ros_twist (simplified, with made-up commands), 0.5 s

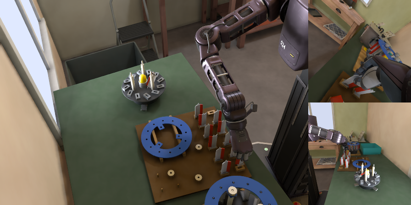R 343 225 962, 0 0 -100, -4 100 0, 0, tips 13 32 104, 20 43 105, 5 45 105, -8 34 54, -18 33 49. Base. Camera 669 730 1853, -6 -68 -73, -98 18 -9

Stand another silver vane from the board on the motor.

twist: {linear: {x: 0.047, y: -0.112, z: 0.174}, angular: {x: 0.01, y: 0.00, z: -0.33}}
gripper: {position: 0.000}
thumb: {thumb_x: 0.001, thumb_y: 0.005, thumb_z: 0.000}
index: {index_x: -0.001, index_y: -0.002, index_z: 0.001}
middle: {middle_x: 0.000, middle_y: -0.004, middle_z: 0.001}
ring: {ring_x: 0.000, ring_y: 0.000, ring_z: -0.003}
little: {little_x: 0.000, little_y: 0.000, little_z: -0.002}
cmd_vel: {linear: {x: 0.000, y: 0.000}, angular: {z: 0.000}}
